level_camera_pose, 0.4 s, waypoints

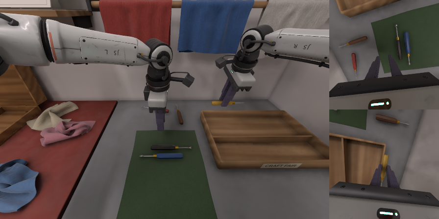R 255 312 473, 0 97 25, -3 -25 97, 19. L -13 341 364, 2 99 10, -7 10 -99, 32. Base. Camera 411, 0 60 80, 100 0 0
R564578368500597525497475597019 L497585341502599510493510401032 B500500500

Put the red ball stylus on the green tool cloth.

R562577340500600508499492600015 L492591379508596527474529408035
